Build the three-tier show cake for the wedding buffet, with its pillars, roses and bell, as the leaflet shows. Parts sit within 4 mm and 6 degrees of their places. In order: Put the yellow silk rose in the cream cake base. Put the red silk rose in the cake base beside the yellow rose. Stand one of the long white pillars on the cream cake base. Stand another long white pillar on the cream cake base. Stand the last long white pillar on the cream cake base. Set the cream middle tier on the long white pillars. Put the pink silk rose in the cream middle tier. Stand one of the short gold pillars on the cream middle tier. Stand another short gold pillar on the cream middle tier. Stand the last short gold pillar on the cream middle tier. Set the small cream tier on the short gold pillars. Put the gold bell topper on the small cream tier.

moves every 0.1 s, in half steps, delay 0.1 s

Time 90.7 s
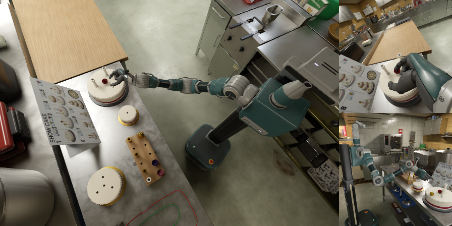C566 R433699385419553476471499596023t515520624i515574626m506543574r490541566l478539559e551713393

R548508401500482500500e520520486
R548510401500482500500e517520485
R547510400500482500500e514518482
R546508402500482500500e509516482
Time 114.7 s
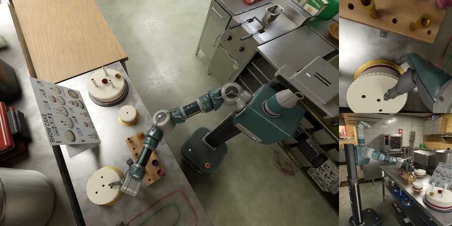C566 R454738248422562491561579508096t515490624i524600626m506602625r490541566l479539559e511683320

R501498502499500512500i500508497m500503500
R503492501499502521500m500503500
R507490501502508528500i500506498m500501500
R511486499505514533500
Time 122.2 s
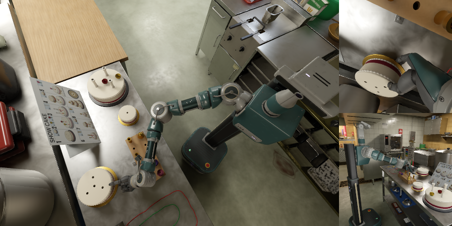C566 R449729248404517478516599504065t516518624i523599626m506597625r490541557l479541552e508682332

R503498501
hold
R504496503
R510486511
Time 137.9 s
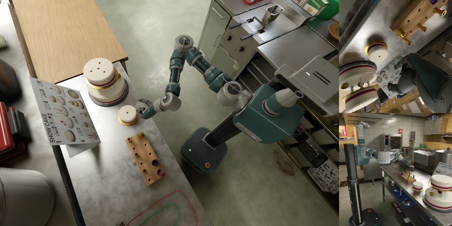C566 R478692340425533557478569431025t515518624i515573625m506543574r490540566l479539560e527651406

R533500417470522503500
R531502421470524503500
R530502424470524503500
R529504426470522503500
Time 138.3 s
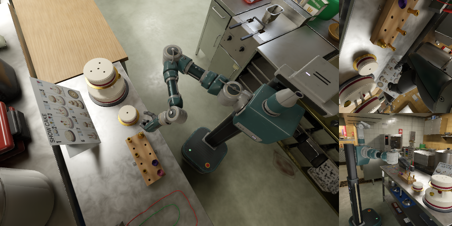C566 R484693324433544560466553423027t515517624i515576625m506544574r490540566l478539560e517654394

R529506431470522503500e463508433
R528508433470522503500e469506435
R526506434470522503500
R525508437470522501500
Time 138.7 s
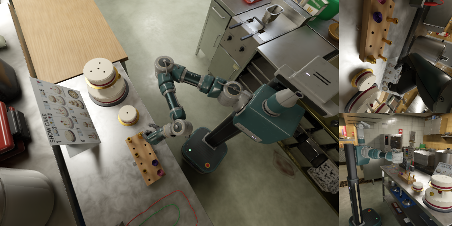C566 R491695307443557559450532420028t515517624i515576625m506544574r490540566l478539560e507657374

R523510442470522501500
R523512447470522501500
R521514448470520501500
R519514451470520503500
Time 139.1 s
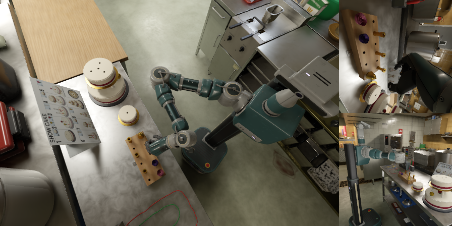C566 R496698294452570553437514424028t515517624i515576625m506544574r490540566l478539560e504661362

R519514456468522502500
R519516457468522502500
R517516461470520501500
R516518464469520500500
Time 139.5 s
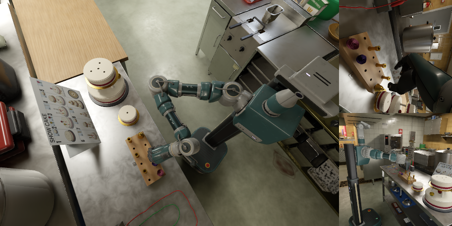C566 R499702285458580544426498433028t515517624i515576625m506544574r490540566l478539560e503664356

R515518466469520500500
R515518471470520501500e502518481
R516518472469520500500e502516486
R515518475469520500500
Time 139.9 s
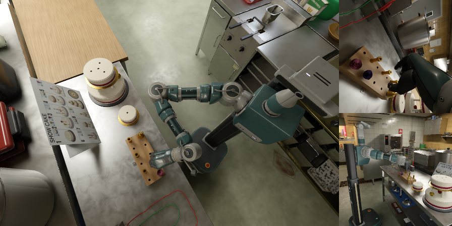C566 R503707276465589528416483449028t515517624i515576625m506544574r490540566l478539560e503670349

R511518477469520500500
R510520480469520500500
R512520483469518500500
R511518486469518500500
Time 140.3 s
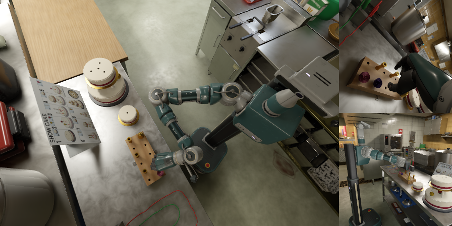C566 R505711271468594513410474465028t515517624i515576625m506544574r490540566l478539560e504674347

R509518487468520498500
R509518487468520498500
R508518489468518498500
R507518492468518498500
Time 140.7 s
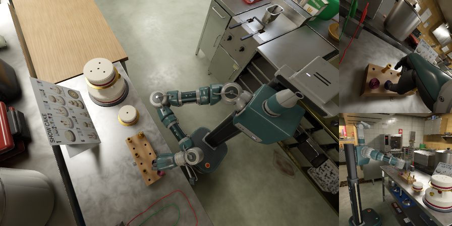C566 R507715267471595494406470486028t515517624i515576625m506544574r490540566l478539560e506680347

R508518494468520498500
R508516494468518498500
R506516495470518497500
R505514497470518497500e507516510
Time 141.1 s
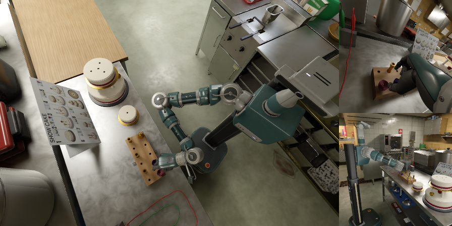C566 R508719265471592475404471506028t515517624i515576625m506544574r490540566l478539560e508686349

R506514499468518498500
R506514499468518498500
R506512499467518496500
R506510499467518496500
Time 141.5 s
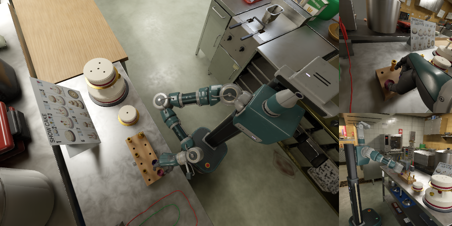C566 R508722264468584456406479528028t515517624i515576625m506544574r490540566l478539560e511692351

R504508500467518496500
R504508500469516495500
R505508502471516496500
R505504502472514498500
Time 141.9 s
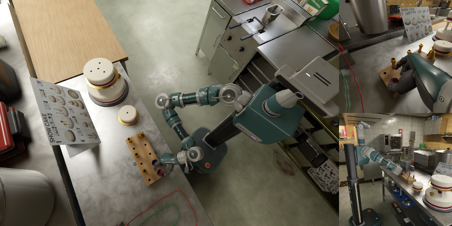C566 R509724263465574443410490542028t515517624i515576625m506544574r490540566l478539560e513695353

R504502500479510497500e515520513
R503502501486508498500
hold
hold
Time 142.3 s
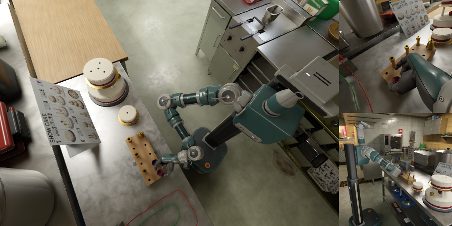C566 R509724263461565434414500551028t515517624i515576625m506544574r490540566l478539560e516700355

R502498499500500500500
hold
Re507508505
R504498500e522528509
Re537548513
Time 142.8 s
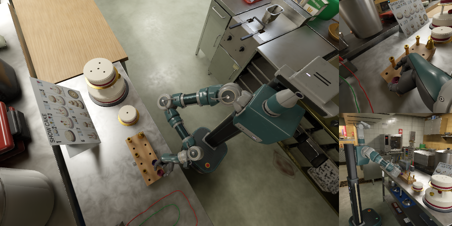C566 R509724263461564434414500551028t515517624i515576625m506544574r490540566l478539560e518703356

Re549558514
Re554558512
R504500498e560558509
Re566558504
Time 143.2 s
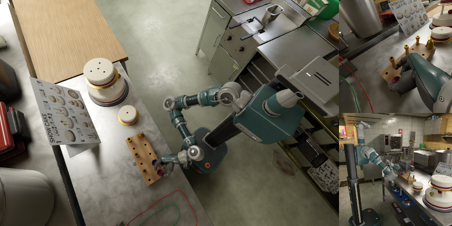C566 R509724263461565434414500551028t515517624i515576625m506544574r490540566l478539560e530715358

Re572558501
Re576554497
R504498500498500501500e581552492
R504498498e587548487
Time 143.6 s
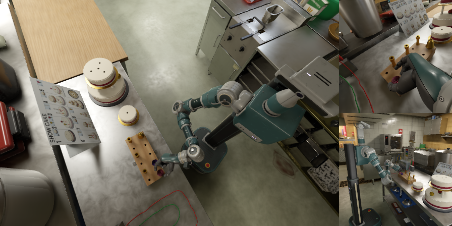C566 R509724263461565435414500551028t515517624i515576625m506544574r490540566l478539560e542724357

R502500499e569534487
Re532514493
hold
R503498501
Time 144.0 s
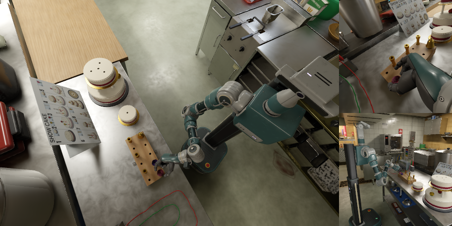C566 R509724263461564434414501551028t515517624i515576625m506544574r490540566l478539560e556732355

hold
R504500500
R503512501
R503526501
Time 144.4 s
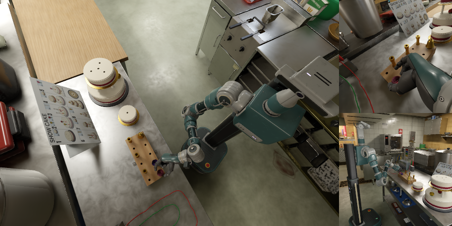C566 R509724263461564434414501552028t515517624i515576625m506544574r490540566l478539560e556732355

R503532501
R503534501
R503530501
R504522500
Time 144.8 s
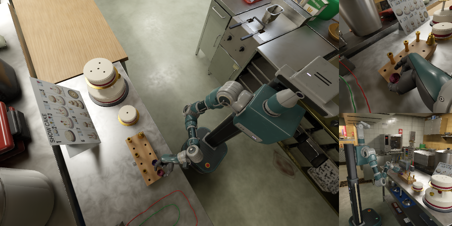C566 R509731263461564434414501552028t515517624i515576625m506544574r490540566l478539560e558732358

hold
R502502499
Rt500502500i500498500
Rt500505500i500495500
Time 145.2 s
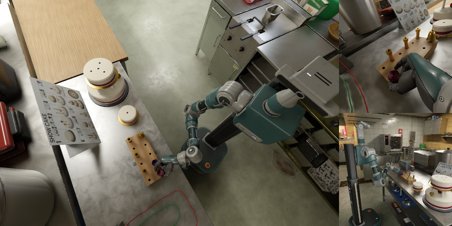C566 R509734263461564434414501552028t515517624i515576625m506544574r490540566l478539560e559732359

R503498501
Rt500505500i500495500
Rt500504500i500495500
Rt500504500i500495500
Rt500501500i500498500
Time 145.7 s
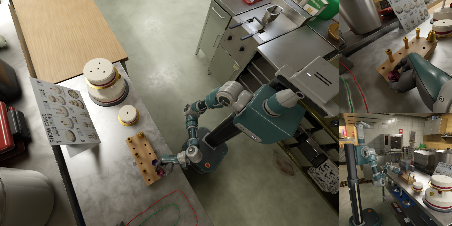C566 R509734263461564434414501552019t515523625i515570626m506543574r490540566l478539560e559732359

Rt500505499i500495499m500500498r500500498l501500498
R503498501m500500497r500500497
R503482501t500507499i500493499m500500497l501500497
R503462501m500500497r500500497e485498487
R503444501m500500497r500500497l500500497e479496479
R501434502m500500497e477494476
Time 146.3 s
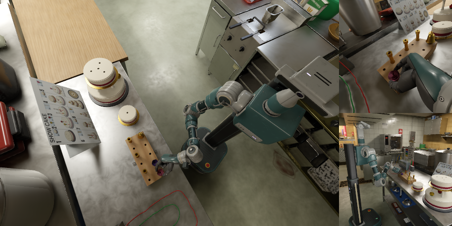C566 R509729263461564434414501552017t515524625i515569626m506544570r490540562l479539557e557732356

R492440515500502500500e481492487
R483454533500506500500m500501498r500501498l500501499e483492506
R469462555501508502500e480488527
R458462574501510502500e478484542
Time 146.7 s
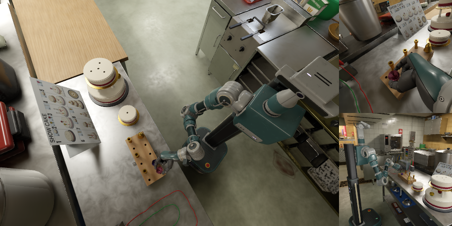C566 R507718267460564435415501553017t515524625i515569626m506544568r490540560l479539555e554731355

R453460583500512500500e479482548
R451458583500514500500e481478547
R451458583500514500500e481476549
R450458584501514502500e483476548
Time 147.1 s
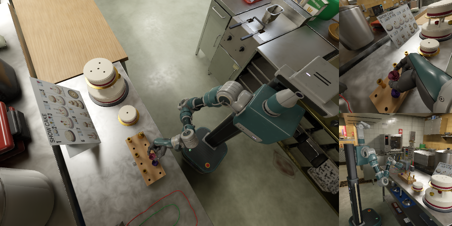C566 R496710284454564439420501560017t515525625i515568626m506545567r490541559l478540554e549727365

R450458584501514502500e487478546
R450458584500512500500e490478543
R450458584500512500500e490478540
R452458585501514502500e491478537
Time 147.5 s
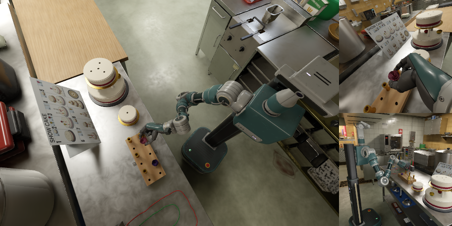C566 R484701303449564443426500568017t515525625i515568626m506545567r490541559l478540554e546722374

R451458583501514502500e493480532
R450458584500514500500e493480528
R448460585500514500500e493480523
R448464585501514502500e493482521
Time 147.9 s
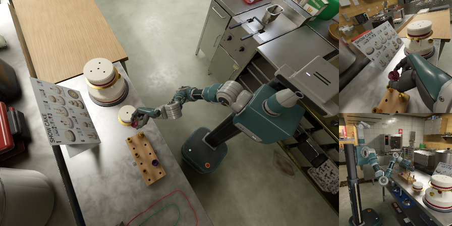C566 R470691324443564449434500575017t515525625i515568626m506545567r490541559l478540554e544716383

R446466586501514502500e492484520
R446466586500514500500e490482516
R445468584500514500500e489480514
R445470584501512502500e486480513
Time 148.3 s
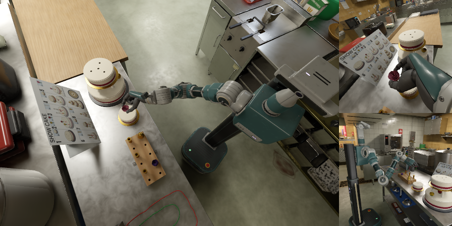C566 R457684343438565455442500581017t515525625i515568626m506545567r490541559l478540554e541712386

R443474585501512502500e485480514
R442476586501514502500e484478512
R441478584501514502500e480474510
R441480584500514500500e480472510
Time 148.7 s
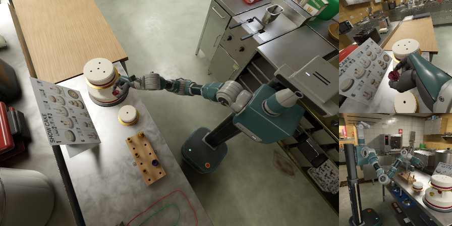C566 R444679362434565462450500586017t515525625i515568626m506545567r490541559l478540554e537707389

R441480584500514500500e478470509
R441482584501514502500e476466509
R439482585501514502500e474464510
R439482585501514502500e473458509
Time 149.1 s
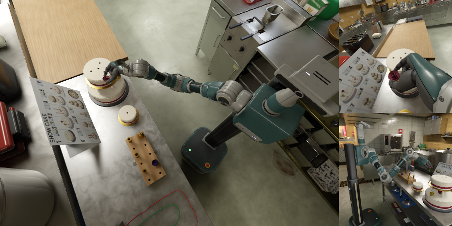C566 R431676378431565467457500590017t515525625i515568626m506545567r490541559l478540554e533702391

R443482581501514502500e473456509
R447484574501512502500e473454509
R458490560501510502500
R472500543501508502500
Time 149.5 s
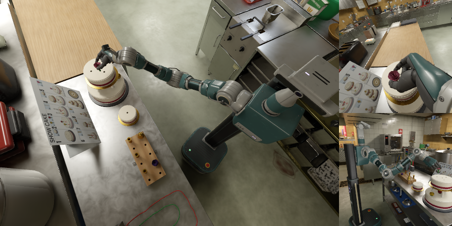C566 R416672398428565474466500594017t515525625i515568626m506545567r490541559l478540554e526690393

R484516523
R494526510500502500500
R501522502
hold
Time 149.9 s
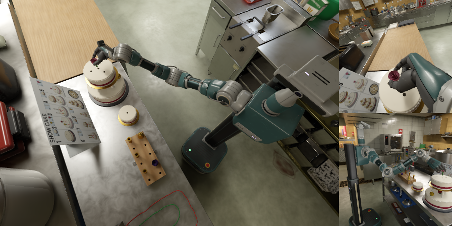C566 R413676403428565476469500595017t515525625i515568626m506545567r490541559l478540554e526691392

hold
hold
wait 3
R505498502
hold
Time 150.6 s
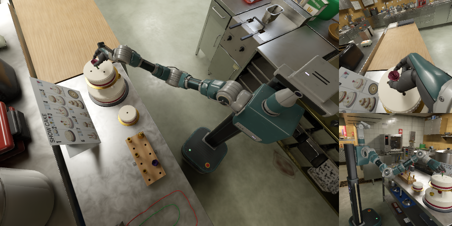C566 R413676403427565477469500595017t515525625i515568626m506545567r490541559l478540554e526691392

hold
hold
R499508503
R498516505
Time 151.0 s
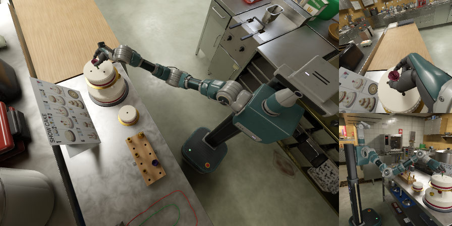C566 R413677403427565477469500595017t515525625i515568626m506545567r490541559l478540554e527691392

R500520504
R502518504
R503524501
R504530500
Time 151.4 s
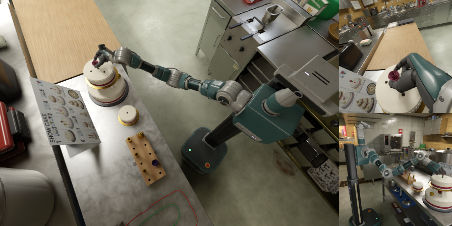C566 R412682404427565477469500595017t515525625i515568626m506545567r490541559l478540554e528694391

R504530498e510510502
R504524498
R504514500
hold
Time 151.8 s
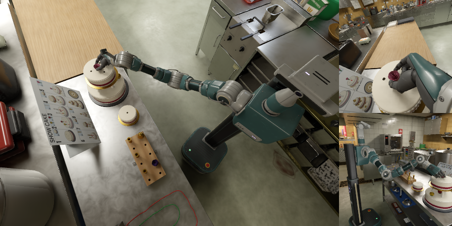C566 R412688404427565477469500595016t515525624i515568626m506545567r490541559l478540554e529696392

Rt499505499i501495499r500501499l500501499
hold
Rt499504499i501496499
Rt500501500i500499500r500500501l500499501
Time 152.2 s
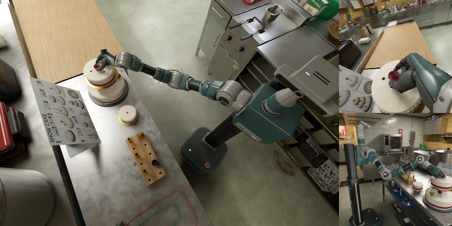C566 R413688404427565477469500595017t515524625i515568626m506545567r490542559l478540554e530696392

Rt500499500i499501500r500499501l500499501
Rt500499500i499502500
Rt500498500i500502500
Rt500497500i500503500
Rt500494500i500506500m500500501r500500501l501500501
Ri500506500m500500502r500500502
Rm500499505r500500504l500500503
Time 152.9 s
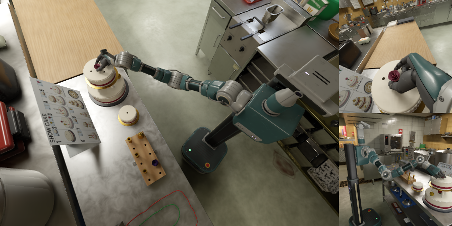C566 R412688404427565477469500595023t515521625i515572626m506545567r490541560l478540554e530696392

Rm500499505
Rm500499505r500500503l500500503
Rm500500503r500500502
R504494498r500500502
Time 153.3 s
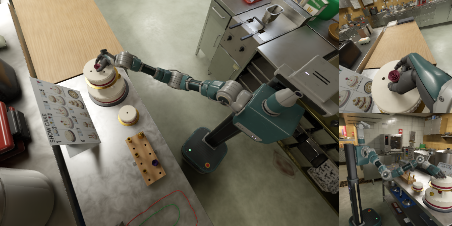C566 R412688404427565477469500595028t515517625i515577626m506543573r490541564l478540558e530696392

R504476498l500500501
R504458498t500503500i500496500l501499501
R503450492t501505499i501494499
R501454479500498500500t500502500i500497500
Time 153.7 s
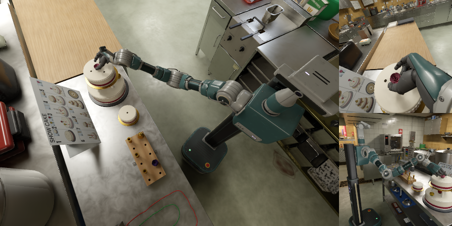C566 R412682404427565477469500595026t515518625i515575626m506544574r490541566l479539559e528694392

R497464457501494502500t500501500
R496478437499490503500
R506494424498486501500e497502495
R517506416498484501500e506516495
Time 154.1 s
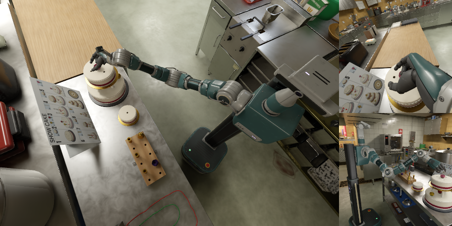C566 R411676393428564473464500593023t515520624i515574626m506544574r490541566l479539559e525691391

R530518410497484504500e515534490
R542528408497484504500e525546488
R550538411497482504500e531552487
R554540414497482504500e534552488
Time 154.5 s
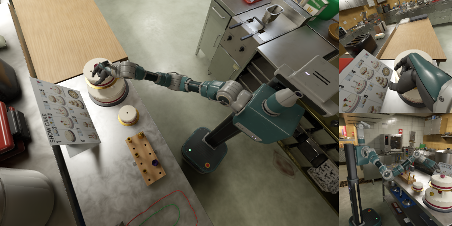C566 R419681373431562463453500588023t515520624i515574626m506544574r490541566l479539559e529697389

R556542418497482504500e537550489
R557544419496482502500e539548488
R557546419496484502500e540544487
R557546419499484503500e541540489
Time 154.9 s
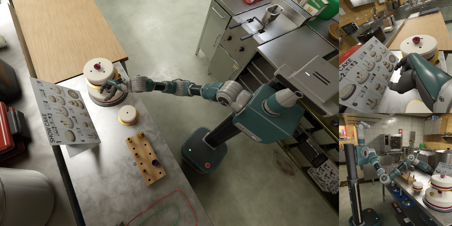C566 R432692352435559452441501581023t515520624i515574626m506544574r490541566l479539559e539711386

R557546419499482503500e541538489
R558546419496482502500e542538486
R558544419496484502500e541534484
R557546419499484503500e540532485
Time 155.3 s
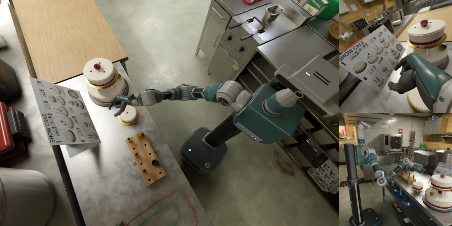C566 R443700337440558445433501574023t515520624i515574626m506544574r490541566l479539559e546717383

R557546419497482504500e540530485
R557546421496482502500e540528485
R553542426498484501500e537522484
R547536433499486503500e532518484
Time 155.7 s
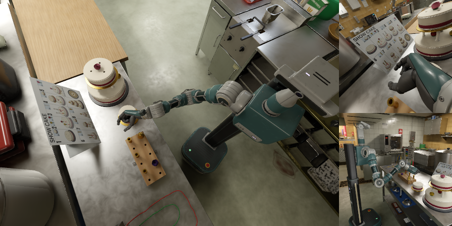C566 R457712317447556436423501564023t515520624i515574626m506544574r490541566l479539559e557725379

R537528449499490503500e525514488
R526520465498494501500e516510492
R514510482498496501500
R506502495
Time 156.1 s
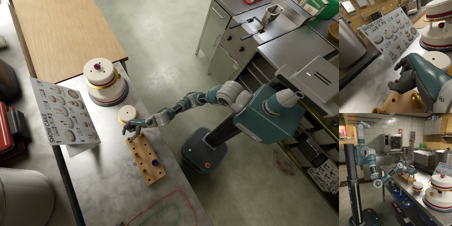C566 R462716309450555433420500560023t515520624i515574626m506544574r490541566l479539559e560728377

hold
hold
hold
R503514501
R501530502
